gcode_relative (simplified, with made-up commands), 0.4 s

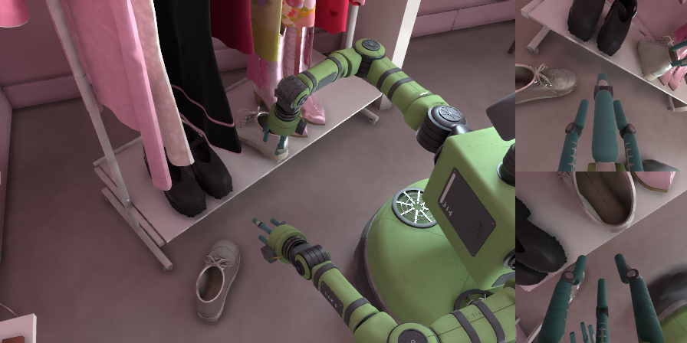R 412 -442 307, 10 -20 -97, -92 -40 -1, 49. L 514 -207 251, 24 -83 -51, -32 -56 76, 48. Camera 713 443 1294, -17 -62 -77, -96 27 0

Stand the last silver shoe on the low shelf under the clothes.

T1 G91 G1 X50.8 Y73.5 Z-35.0 A8.9 B-0.2 C-23.8 S49.4
T2 G91 G1 X20.7 Y35.2 Z-29.7 A0.1 B0.5 C-0.4 S48.5
